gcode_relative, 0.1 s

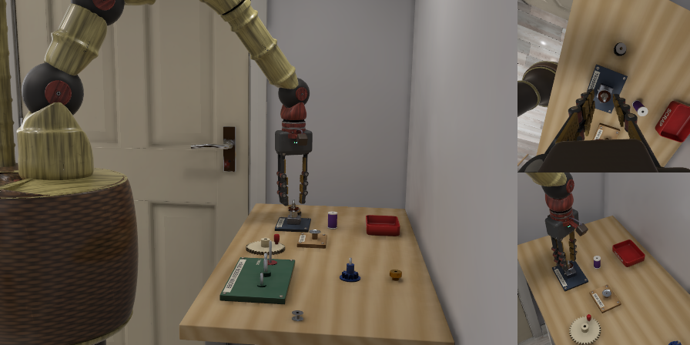R 642 -90 83, 1 0 -100, 93 -36 1, 39. Base. Camera -414 -1369 453, 58 79 -18, 81 -59 0

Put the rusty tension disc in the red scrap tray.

G91 G1 X0.1 Y-0.3 Z-1.3 A0.1 B0.2 C-0.1 S39.3
